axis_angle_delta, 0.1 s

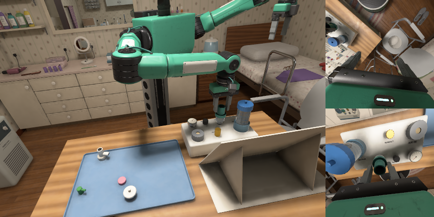R 568 -119 158, 0 0 -100, -50 -87 0, 44. L 597 213 414, 0 0 -100, 0 100 0, 110. Base. Camera 928 -697 579, -69 49 -53, 62 78 -8

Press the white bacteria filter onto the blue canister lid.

right position: -0.1 0.0 0.5; rotation: -0.04 -0.74 -0.68 0.1
left position: 0.0 0.0 0.0; rotation: 0.29 -0.96 0.02 0.1
base: 0.0 0.0 0.0
